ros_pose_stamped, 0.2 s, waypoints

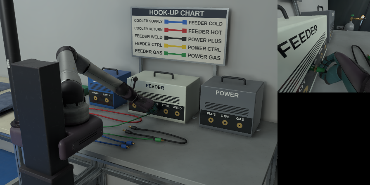R 680 -38 879, 62 -1 -78, -1 -100 0, 11, tips 16 34 124, 26 60 126, 7 61 125, -10 40 62, -21 40 56. Base. Camera -830 -843 1547, 82 48 -31, 50 -86 -2
pose: {position: {x: 0.6798, y: -0.0381, z: 0.8794}, orientation: {x: 0.945, y: -0.002, z: 0.328, w: 0.002}}
gripper: {position: 0.0112}
thumb: {thumb_x: 0.0160, thumb_y: 0.0339, thumb_z: 0.1240}
index: {index_x: 0.0258, index_y: 0.0595, index_z: 0.1256}
middle: {middle_x: 0.0070, middle_y: 0.0605, middle_z: 0.1255}
ring: {ring_x: -0.0099, ring_y: 0.0400, ring_z: 0.0618}
little: {little_x: -0.0208, little_y: 0.0396, little_z: 0.0560}
base: {forward: 0.0000, left: 0.0000, turn_left: 0.000}

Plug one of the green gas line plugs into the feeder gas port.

pose: {position: {x: 0.6843, y: -0.0378, z: 0.8794}, orientation: {x: 0.947, y: -0.002, z: 0.322, w: 0.000}}
gripper: {position: 0.0004}
thumb: {thumb_x: 0.0193, thumb_y: 0.0668, thumb_z: 0.1072}
index: {index_x: 0.0210, index_y: 0.0413, index_z: 0.1184}
middle: {middle_x: 0.0054, middle_y: 0.0430, middle_z: 0.1159}
ring: {ring_x: -0.0098, ring_y: 0.0408, ring_z: 0.0570}
little: {little_x: -0.0212, little_y: 0.0406, little_z: 0.0525}
base: {forward: -0.0005, left: -0.0002, turn_left: 0.000}
